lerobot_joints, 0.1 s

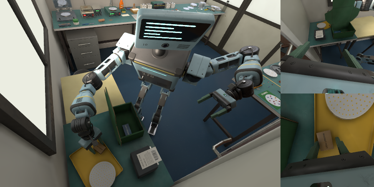R joints 106 18 -68 54 -98 81 -49, 678 -122 23, 6 32 -95, 99 -16 1, 53. L joints 91 134 -53 139 -14 41 -83, 333 347 286, 60 -64 -48, -80 -54 -28, 110. Torso joints 336. Base. Camera 852 148 828, -62 -20 -75, -40 91 9
{"right_j1.pos": 105.8, "right_j2.pos": 18.2, "right_j3.pos": -67.8, "right_j4.pos": 54.2, "right_j5.pos": -98.3, "right_j6.pos": 81.4, "right_j7.pos": -49.2, "right_grip.pos": 49, "left_j1.pos": 91.1, "left_j2.pos": 133.8, "left_j3.pos": -53.0, "left_j4.pos": 139.0, "left_j5.pos": -13.6, "left_j6.pos": 40.8, "left_j7.pos": -82.8, "left_grip.pos": 100, "t1.pos": 335.6, "forward.pos": 0.0, "left.pos": 0.0, "turn_left.pos": 0.0}

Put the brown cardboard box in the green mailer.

{"right_j1.pos": 105.6, "right_j2.pos": 18.1, "right_j3.pos": -67.9, "right_j4.pos": 54.0, "right_j5.pos": -98.4, "right_j6.pos": 81.1, "right_j7.pos": -49.3, "right_grip.pos": 48, "left_j1.pos": 91.1, "left_j2.pos": 133.8, "left_j3.pos": -52.9, "left_j4.pos": 139.0, "left_j5.pos": -13.6, "left_j6.pos": 40.7, "left_j7.pos": -82.8, "left_grip.pos": 100, "t1.pos": 335.6, "forward.pos": -0.3, "left.pos": 0.0, "turn_left.pos": 0.0}
